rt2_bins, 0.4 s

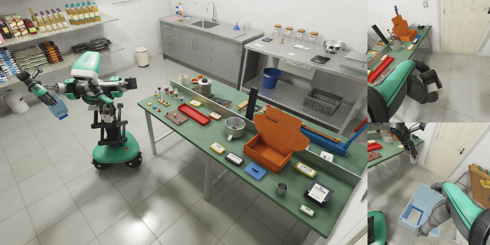R 510 -144 1248, -20 20 -96, 71 70 0, 96, tips 16 -20 119, 21 112 121, 4 110 124, -12 110 121, -28 104 103. L 615 255 1170, 41 -10 -91, -24 -97 -1, 60, tips 15 -8 125, 24 -84 125, 5 -84 125, -10 -43 56, -22 -42 51. Base. Camera 1867 762 2076, -77 2 -63, 5 100 -3

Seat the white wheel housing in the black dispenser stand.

0 128 128 128 128 128 128 0 126 120 126 128 132 127 129 129 128 128 128 128 129 128 128 128 128 128 128 128 128 134 128 128 128 128 128 128 128 128 128 128 128 128 128 128 128 31 150 114
